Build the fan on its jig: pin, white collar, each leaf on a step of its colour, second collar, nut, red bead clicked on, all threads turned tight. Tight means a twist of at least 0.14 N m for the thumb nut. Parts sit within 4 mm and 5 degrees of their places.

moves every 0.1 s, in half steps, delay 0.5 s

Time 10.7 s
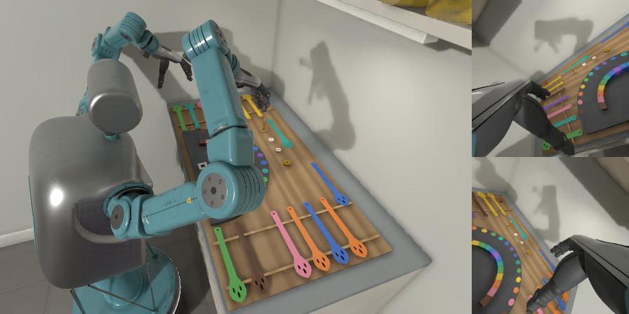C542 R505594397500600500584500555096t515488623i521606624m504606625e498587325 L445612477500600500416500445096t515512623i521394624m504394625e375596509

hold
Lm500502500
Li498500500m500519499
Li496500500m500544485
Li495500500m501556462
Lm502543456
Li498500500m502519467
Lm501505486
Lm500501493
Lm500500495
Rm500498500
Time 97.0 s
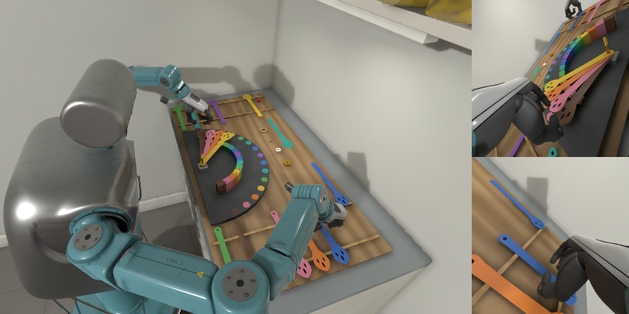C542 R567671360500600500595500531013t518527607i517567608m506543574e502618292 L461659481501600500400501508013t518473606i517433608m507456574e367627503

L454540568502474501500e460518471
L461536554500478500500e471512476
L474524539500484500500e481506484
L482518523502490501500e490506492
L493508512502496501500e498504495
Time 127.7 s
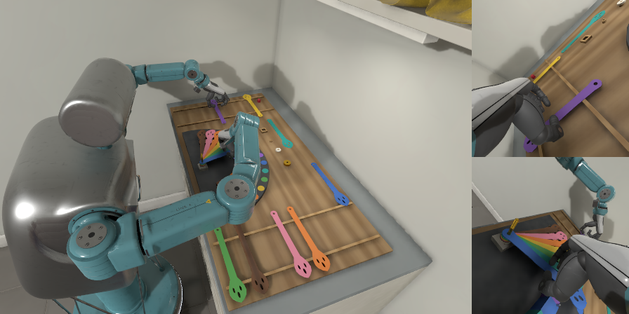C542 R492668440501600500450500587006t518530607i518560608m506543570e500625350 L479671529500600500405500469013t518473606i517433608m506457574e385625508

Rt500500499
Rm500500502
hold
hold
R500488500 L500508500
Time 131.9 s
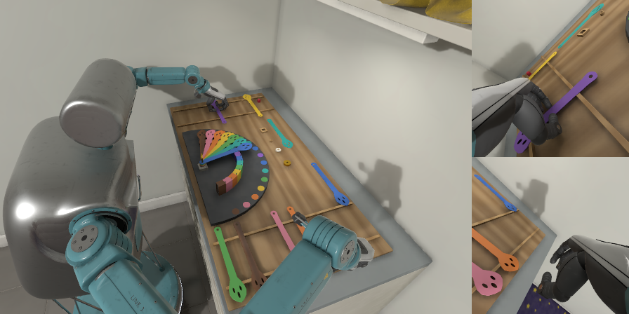C542 R562650320500600500595500532013t517527606i517567608m506543574e485616266 L479677529500600500405500469006t517469607i518439608m506456571e385626508

L506436457500520500500
L511446433500532500500
L514454422500538500500
L515460420499540502500
L514466422497538501500
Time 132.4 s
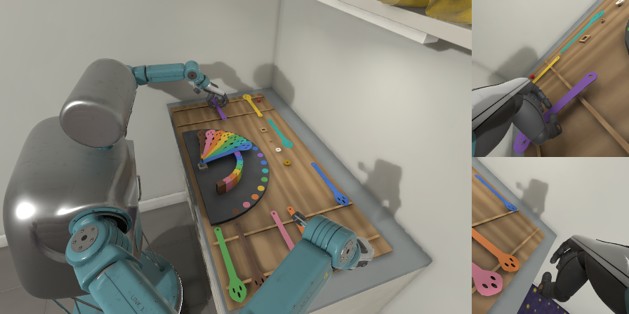C542 R562650321500600500595500532013t517527606i517567608m506543574e485616266 L480668527500600500404500471006t518469607i518439608m506456571e385625508

L514470422498538499500
L512476421500538500500e519486501
L513486419500538500500
L515492420500538500500
L514500422497540501500
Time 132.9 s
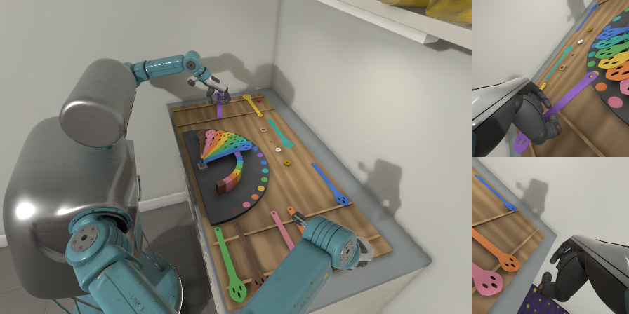C542 R562650321500600500595500532013t517527606i517567608m506543574e485616266 L483656507500600500400500503006t518469607i518439608m506456571e389623508

L514500422497540501500
L514500422500538500500
L514502422500538500500
L512502421500538500500
L513502419498538499500e549492491
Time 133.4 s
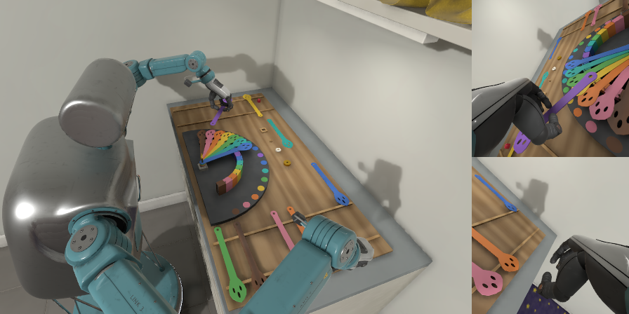C542 R562650321500600500595500532013t517527606i517567608m506543574e485616266 L486652486500600500408500538006t518469607i518439608m506456571e396620508

L513502419498538499500
L514500422500538500500
L514500422500538500500
L513500423500538500500
L514502428500534500500
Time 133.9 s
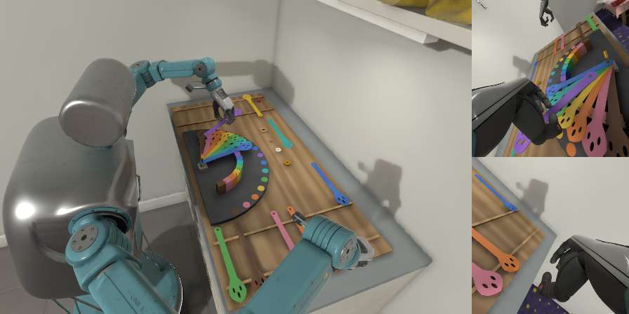C542 R562650321500600500595500532013t517527606i517567608m506543574e485616266 L490653464500600500427500568006t518469607i518439608m506456571e408620507

L510502437498530499500e550494477
L507500449498524499500
L505498465500516500500
L504502478500510500500
hold
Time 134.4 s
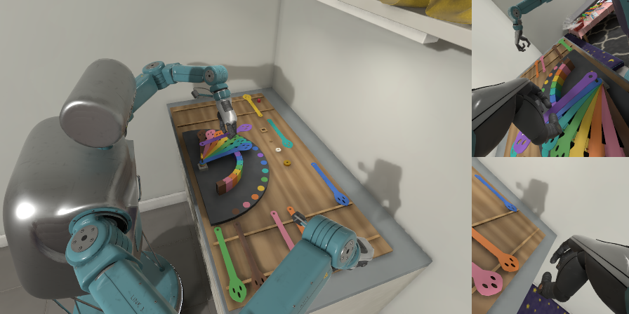C542 R562650321500600500595500532013t517527606i517567608m506543574e485616266 L493653446500600501452500588006t518469607i518439608m506456571e421619503

L501500496
L500498500500500500500
hold
hold
hold
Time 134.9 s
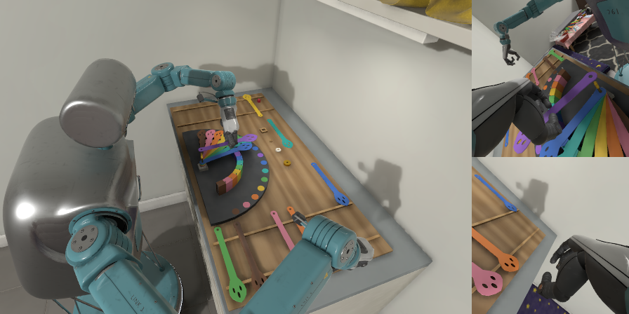C542 R562650321500600500595500532013t517527606i517567608m506543574e485616266 L494653435500600500468500595006t518469607i518439608m506456571e431618498

hold
L500506500499502502500
L500510500
L500516500500504500500
L498518499500504500500
L498516499
L500510500500502500500
L500506500500502500500
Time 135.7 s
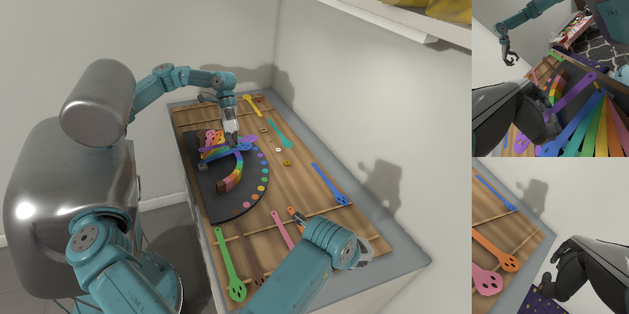C542 R562650321500600500595500532013t517527606i517567608m506543574e485616266 L494654435499600500468500595006t518469607i518439608m506456571e432619498

L501506498
L500508500
L500510500
L500508500
hold
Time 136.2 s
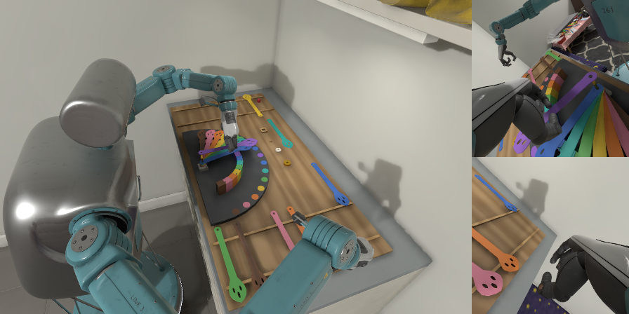C542 R562650321500600500595500532013t517527606i517567608m506543574e485616266 L494657435500600500471500596006t518469607i518439608m506456571e432621498

hold
hold
hold
L500506500
L500514500
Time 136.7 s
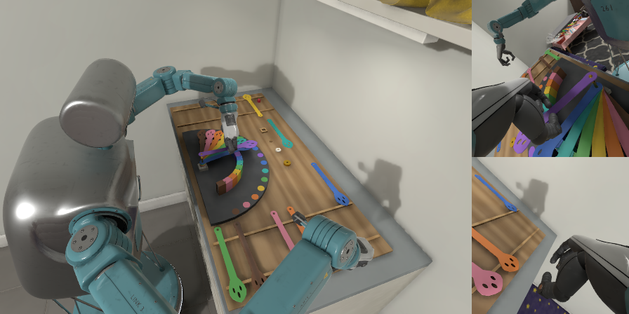C542 R562650321500600500595500532013t517527606i517567608m506543574e485616266 L494659435499600500471500596006t518469607i518439608m506456571e432622498

L500524500
L500528500
L500528500
L500524500
L500516500
L500510500
L500506500
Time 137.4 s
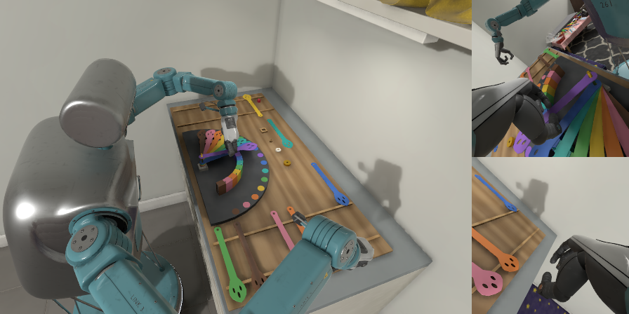C542 R562650321500600500595500532013t517527606i517567608m506543574e485616266 L494663435499600500471500596006t518469607i518439608m506456571e432624498

Lm500500499
Lt500499500i500501500m500500499
Lt500501500i500499500m500500501
Lt500502500i500498500m500500501
Lt500503501i500497500
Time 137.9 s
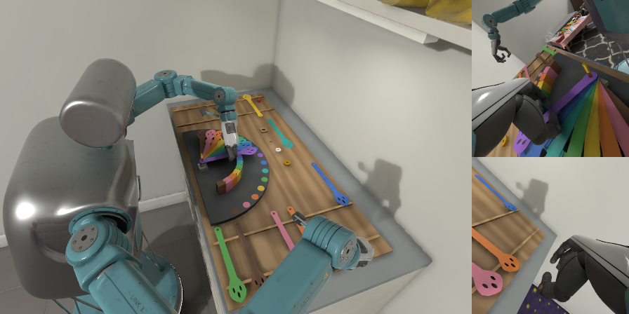C542 R562650321500600500595500532013t517527606i517567608m506543574e485616266 L494667435499600500471500596006t518469607i518439608m506456571e431626498

Lt499504500i499495500m500500501
Lt500502500m500500502
Lt500501499
Lm500500502
hold
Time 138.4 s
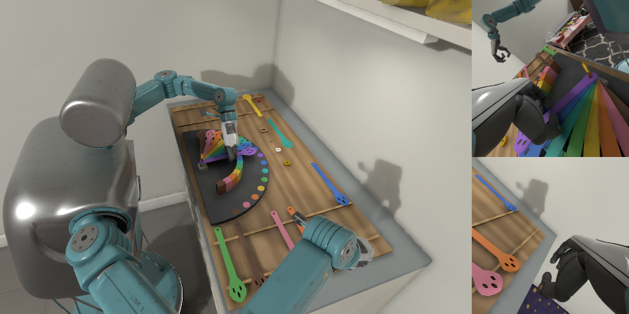C542 R562650321500600500595500532013t517527606i517567608m506543574e485616266 L494668435499600500471500596009t517470607i518437608m506456571e431626498

hold
L500488500
L502474501e497482501
L507462505500492500500
L513458510500484500500
L522468515500474500500
L529482520500466500500
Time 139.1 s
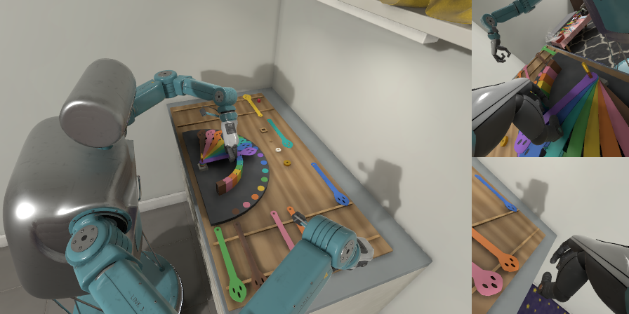C542 R562650321500600500595500532013t517527606i517567608m506543574e485616266 L494667435499600500471500596013t517473606i517433608m506457574e431625498

L532492521500462500500
L532492521500462500500
L532492521500462500500
L532492523501462498500e496482500
L532492521501462498500
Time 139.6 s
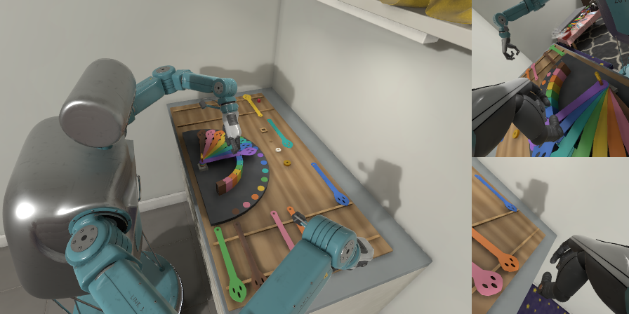C542 R562650321500600500595500532013t517527606i517567608m506543574e485616266 L498659437500600500458500591013t517473606i517433608m506457574e431620498

L530492521500464500500
L530492521500464500500
L532492521501462498500
L532490521501462498500
L532492521502462501500
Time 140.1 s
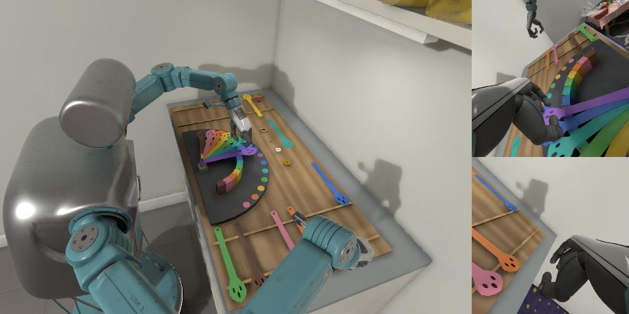C542 R562650321500600500595500532013t517527606i517567608m506543574e485616266 L507656443500600499429500570013t517472606i517433608m506457574e430617498

L532492521502462501500
L530492521501462498500e511480489
L530492523501462498500
L530492521500464500500
L532492521500464500500
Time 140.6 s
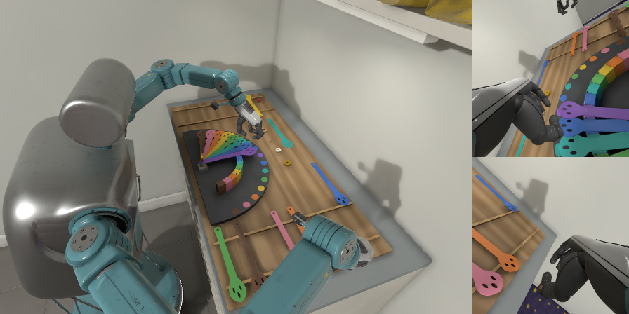C542 R562650321500600500595500532013t517527606i517567608m506543574e485616266 L515654449500600499409500542013t517472606i517433608m506457574e432614496

L532492521500462500500
L532492521501462498500
L530492521503464499500
L527492519502468501500
L522494515500472500500
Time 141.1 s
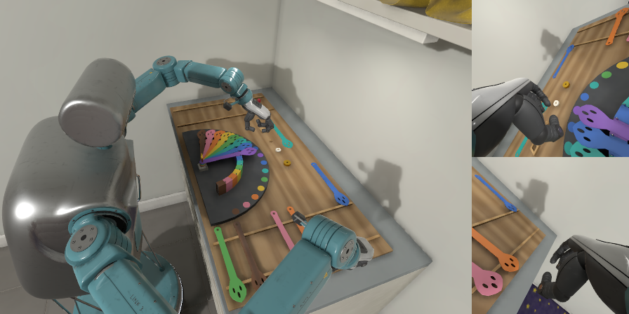C542 R562650321500600500595500532013t517527606i517567608m506543574e485616266 L524652455500600499400500509013t517472606i517433608m506457574e437610493

L517496511500480500500e513488484
L510498506500488500500
L505498504
L502500501501498498500
hold
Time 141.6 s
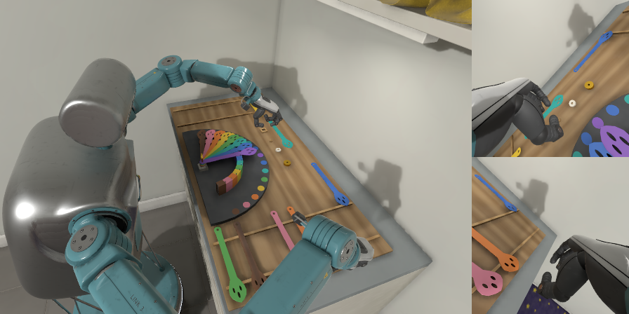C542 R562650321500600500595500532013t517527606i517567608m506543574e485616266 L531650460500600500403500476013t517472606i517433608m506457574e443608487

hold
B500500501
B500502508
B500506520
B499511535
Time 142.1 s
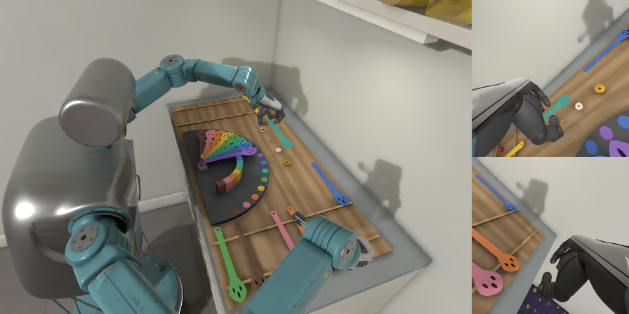C542 R562650321500600500595500532013t517527606i517567608m506543574e485616266 L534650461500600500405500468013t517472606i517433608m506457574e444606485

B499515548
B498517558
B498519565
B498521569
B498521571
